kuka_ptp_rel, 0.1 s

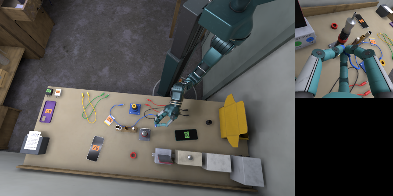R joints 94 7 128 37 -70 90, 100 -498 173, -13 -86 -50, -96 23 -15, 5, tips 0 -10 152, 9 5 152, -9 5 152. Torso joints 638. Base. Camera 128 -637 1072, -20 22 -95, 72 69 1

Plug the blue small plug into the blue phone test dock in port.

PTP_REL {A1 -1.55, A2 -1.50, A3 -2.83, A4 1.15, A5 5.17, A6 -5.55}
GRIP(0.0)
